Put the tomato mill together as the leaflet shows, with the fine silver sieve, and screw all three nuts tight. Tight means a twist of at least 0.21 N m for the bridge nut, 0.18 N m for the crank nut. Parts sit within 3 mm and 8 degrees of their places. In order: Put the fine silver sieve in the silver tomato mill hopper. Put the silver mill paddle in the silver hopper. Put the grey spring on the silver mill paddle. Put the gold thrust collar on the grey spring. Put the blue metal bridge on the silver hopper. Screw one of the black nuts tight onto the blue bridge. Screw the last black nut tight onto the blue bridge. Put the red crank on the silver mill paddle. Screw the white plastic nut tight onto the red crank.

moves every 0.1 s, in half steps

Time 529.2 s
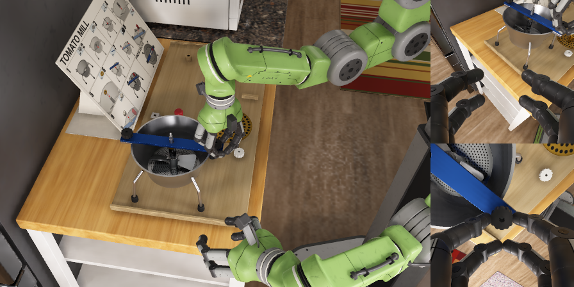C549 R500706431501600500589499546023t518481647i518519647m482507643r482493643e567665463 L500695365449558564578500563044t518530646i518470646m482470646r482530646e592688365

R486500500500612502500t500514495i500480492m500493497r500507497e489492496
R486498502500614502500t500516494i500478491m500491496r500509496e486496498
R487500506500614500500t500517493i500475489m500489494r500511494e486496498
R486498510500614500500t500519492i500473488m500487493r500513493e486496500
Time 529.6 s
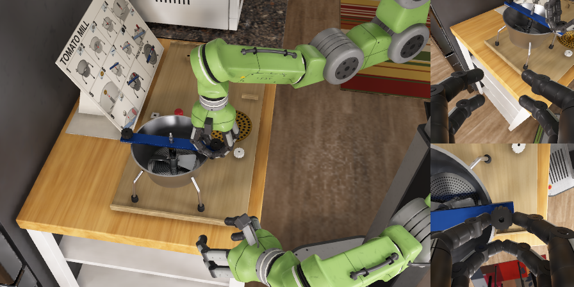C549 R496706430500600500594500465022t518481647i518519647m482506643r482494642e564664462 L500695365449558564578500562044t518530646i518470646m482470646r482530646e592687365

R490498512500612500500e490498500
R491498515500612500500e493500503
R495500517500612500500e493500503
R499500518500614500500e497500506
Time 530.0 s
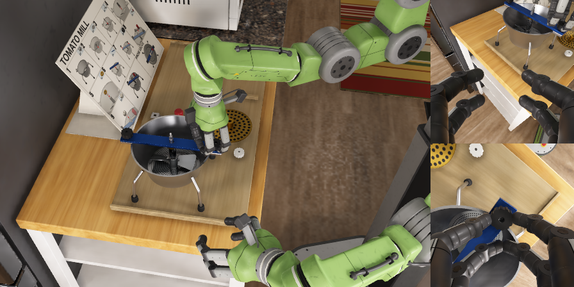C549 R494706433500600500538500408021t518481646i518519646m482506642r482495642e563664462 L500695365449558564578500562044t518530646i518470646m482470646r482530646e592687365

R503498519500614500500e501500506
R505498519500614500500e503504507
R509500518502612500500e507506505
R513498517502612500500e509506506
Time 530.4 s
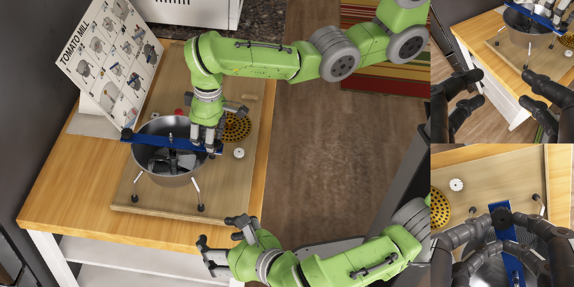C549 R494706437500600500457500410021t518481646i518519646m482506642r482495642e564664464 L500695365449558564578500563044t518530646i518470646m482470646r482530646e592687365

R516498513500614500500e511506506
R518500511500614500500e511508506
R519500507500612500500e511506506
R520498503500612500500i499473488
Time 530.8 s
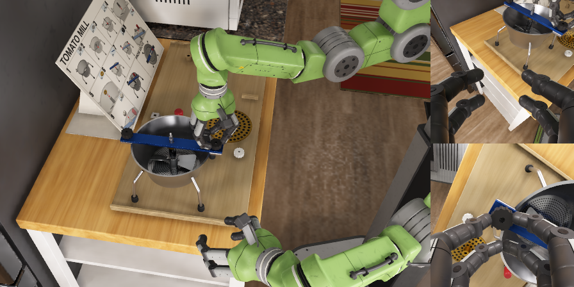C549 R497706439500600500404500471021t518482646i518519647m482506642r482495642e567666465 L500695365449558564578500562044t518530646i518470646m482470646r482530646e592688365

R520498499500612500500i499473488
R521500498500612500500t501519492i499473488
R519500493500612500500i498473488
R518500491500612500500i498473488
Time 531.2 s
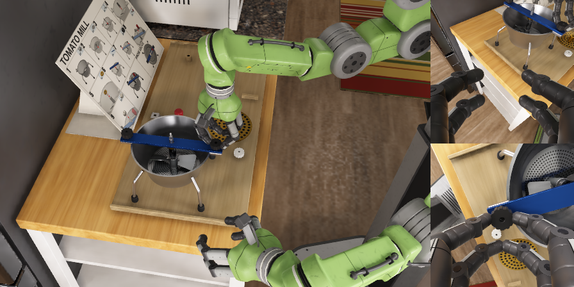C549 R500706439500600500414500551021t518482646i518519647m482506642r482495642e570664466 L500695365449558564578500562044t518530646i518470646m482470646r482530646e592688365

R514500488500602500500i498473488
R510500490500586500500i498473488
R506498491500562500500t500510497i499486495m500493497r500506497
R505498495500540500500t499500500i500499500m500499500r500501500
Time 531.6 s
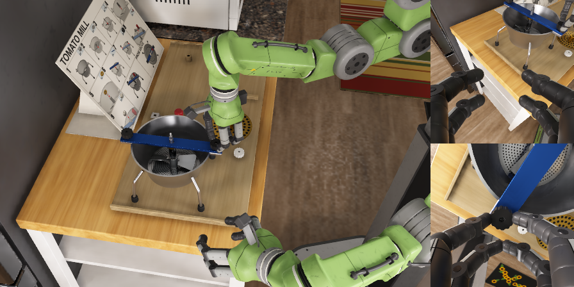C549 R502706437500600501461499592022t518481646i518519647m482506642r482494642e571664466 L500695365449558564578500562044t518530646i518470646m482470646r482530646e592688365

R503500496498522500500t500499500i500501500m500501500r500499500
R502500500498510500500t500498500i500501500m500502500r500499500
R502500502500494500500t501498500i500501500m500502500r500498500
R501498504500476500500t500497500i500502500m500502500r500498500
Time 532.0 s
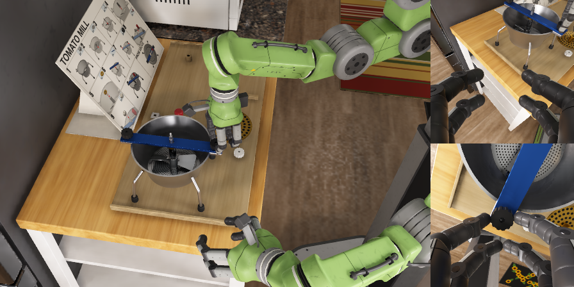C549 R502706436500600500469500595027t518479647i518522647m482508643r482492643e571665466 L500695365449558564578500562044t518530646i518470646m482470646r482530646e592688365

R499498508500448500500t500494500i500507500m500512502r500487502
R494498513500414500500t500496500i500507499m500514503r500485503
R491500515500392500500i500503500m500513503r500487503
R488498512500384500500i500499500m500508502r500492502
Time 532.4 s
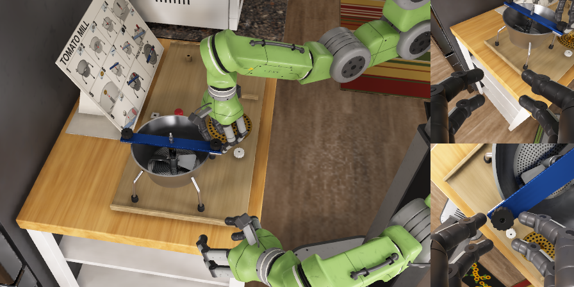C549 R501706438500600500423500564038t518474647i518528647m482521646r482479646e569667466 L500695365449558564578500563044t518530646i518470646m482470646r482530646e592688365

R486498510500382500500m500505501
R485498505500384500500
R486498502500384500500r500498500e482500497
R484498497498382500500e483492495
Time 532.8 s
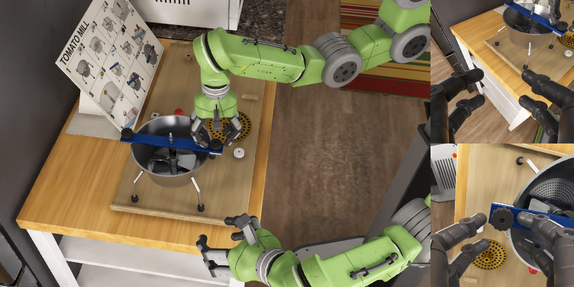C549 R497706439500600500402500483036t518474647i518526647m482525647r482475646e566669465 L500695365449558564578500562044t518530646i518470646m482470646r482530646e592687365

R487500496498382500500r500499500e485492495
R489500492500384502500e485494493
R490498488500384502500
R495500485500382500500
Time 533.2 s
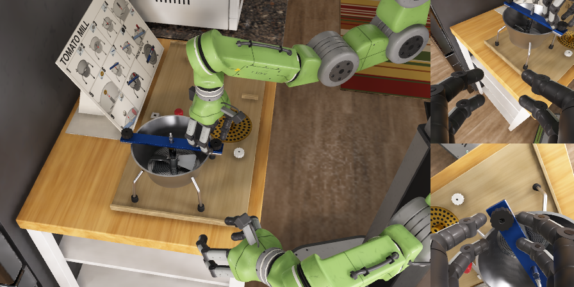C549 R494706437500600500449500414036t518474647i518526647m482526647r482474646e563668464 L500695365449558564578500562044t518530646i518470646m482470646r482530646e592687365

R497498483500382500500
R501498484500382500500
R505498485498384500500
R509498485498384500500
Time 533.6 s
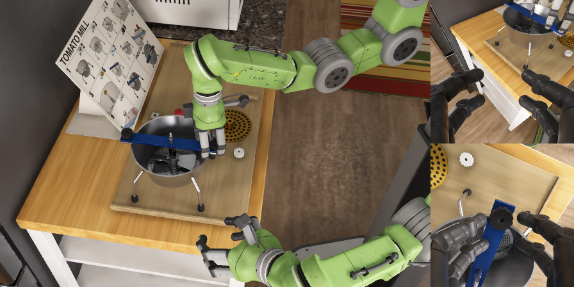C549 R494706433501600500533500405036t518474647i518526647m482526647r482474646e560671461 L500695365449558564578500563044t518530646i518470646m482470646r482530646e592687365

R513498486500384502500
R516498489500384502500
R517500493500384500500
R519498497500384500500
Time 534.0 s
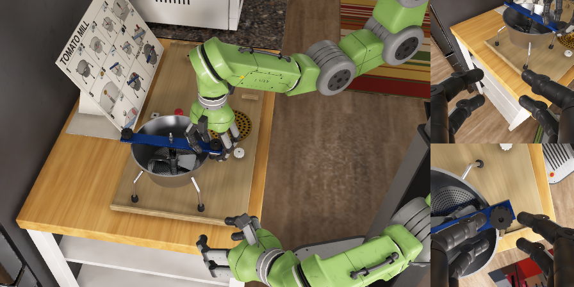C549 R497706431500600500593500463036t518474647i518526647m482526647r482474646e562672461 L500695365449558564578500562044t518530646i518470646m482470646r482530646e592687365

R518498499500382500500
R520498503500382500500
R519500507500384500500
R518500511500384500500
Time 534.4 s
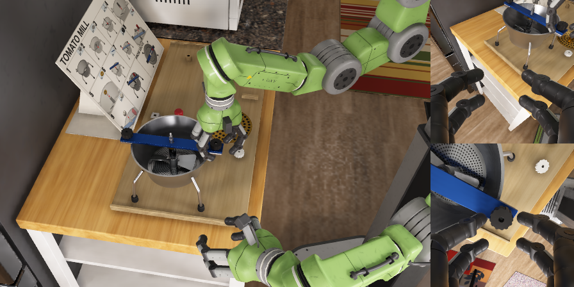C549 R500706431500600500589500546036t518474647i518526647m482526647r482474646e565672462 L500695365449558564578500562044t518530646i518470646m482470646r482530646e592687365

R514500513500396498500
R510498510500420498500
R507500507500446500500t500506500i500494500m500495500r500505500
R503498505500468500500t500512500i500488500m500489500r500511500
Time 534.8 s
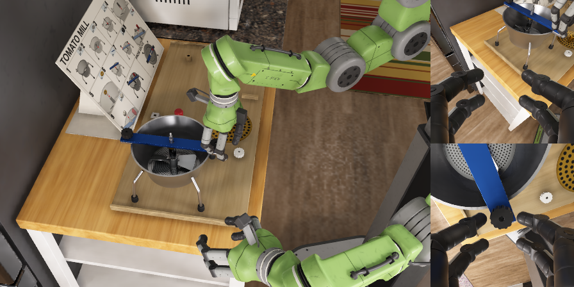C549 R502706433500600500546500589033t518476647i518525647m482525647r482475646e567671463 L500695365449558564578500562044t518530646i518470646m482470646r482530646e592687365

R503500505500484500500t500511500i500488500m500488500r500512500
Rt500502499i500496498m500497499r500503499
Rt500508496i500486494m500491496r500508496
R502500502t500515492i500477489m500484491r500516491
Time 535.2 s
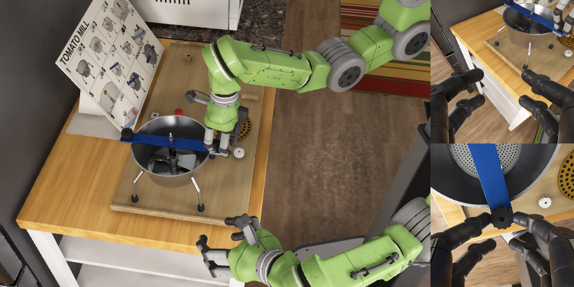C549 R502706433500600500539500592023t518480647i518520647m482514645r482485645e568672463 L500695365449558564578500562044t518530646i518470646m482470646r482530646e592687365

Rt500518492i500475488m500481490r500519491
Rt500520492i500473488m500485493r500515493
Rm500489495r500511495
R502498500500514500500
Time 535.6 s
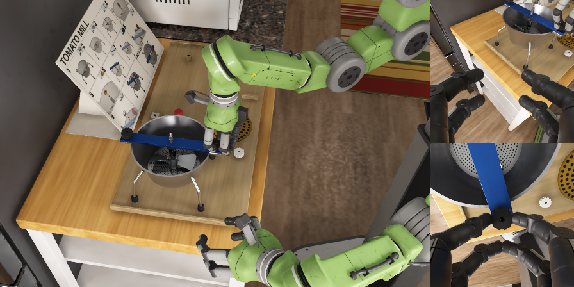C549 R502706433500600500539500592021t518482646i518519646m482505641r482494641e568672463 L500695365449558564578500562044t518530646i518470646m482470646r482530646e592687365

R498498498500536500500m500489495
R497498493500562500500
R493498493500586502500
R491498492500600502500
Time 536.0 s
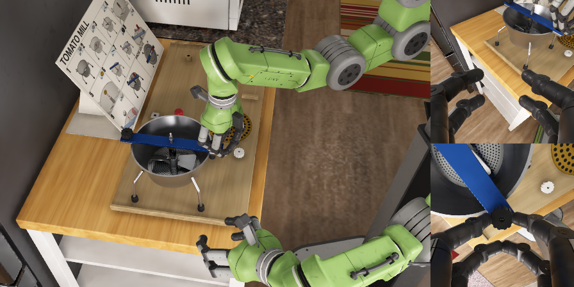C549 R501706431500600500574500568021t518482646i518519646m482505641r482494641e567669463 L500695365449558564578500562044t518530646i518470646m482470646r482530646e592687365

R489498496500604500500
R488498498500604500500
R487498502500604502500e489486496
R487498504500604502500e486496498
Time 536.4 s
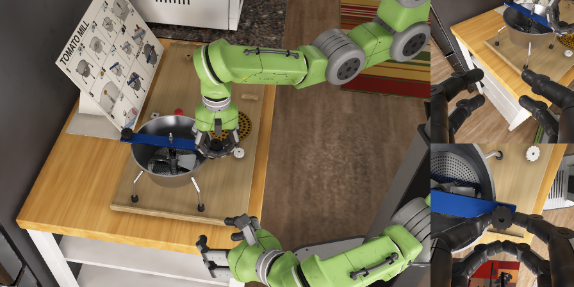C549 R498706430500600500600500497021t518481647i518519646m482505641r482494641e565665462 L500695365449558564578500563044t518530646i518470646m482470646r482530646e592687365

R488498508500606500500e486498498
R490498510500606500500e486494500
R492498513500606500500e490496500
R495498515500604500500
